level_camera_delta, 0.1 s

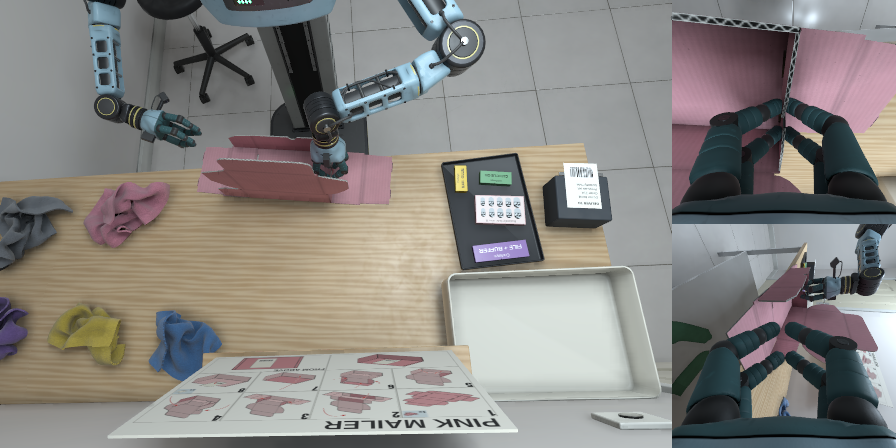R -467 918 516, 93 25 -27, 24 -97 -7, 4, tips 18 -11 129, 19 9 128, -19 9 128, -19 -7 128. L -93 940 409, 0 99 -17, 100 -1 -2, 0, tips 19 5 129, 19 -7 126, -19 -7 131, -19 5 129. Base. Camera 1793, -8 96 27, 100 9 0

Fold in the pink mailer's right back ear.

R521493437503493510496t500498502i500502502m500502502r500497502 L501501481500504500500t500472480i500532476m500543462r498462466 B500500500
